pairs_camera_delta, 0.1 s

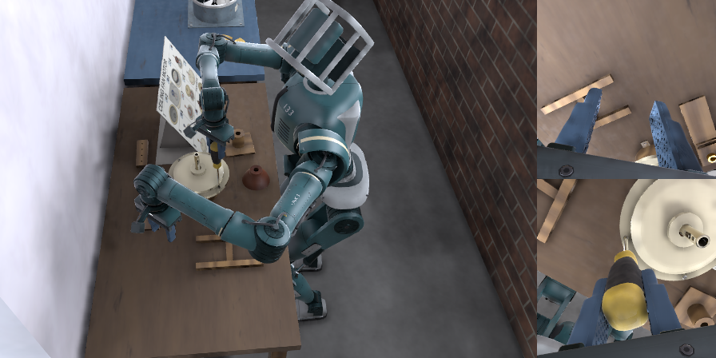R -158 -83 1516, -2 65 76, -79 -48 38, 29. L -275 138 1300, -3 64 77, -82 -45 34, 46. Base. Camera 1371, 3 -64 -76

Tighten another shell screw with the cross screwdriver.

R: position x=+1 y=+2 z=+1 rotation rx=-0.8 ry=+18.2 rz=+21.6 grip=-29 | L: position x=+0 y=+0 z=+0 | base forward=+0 left=+0 turn_left=+0.0
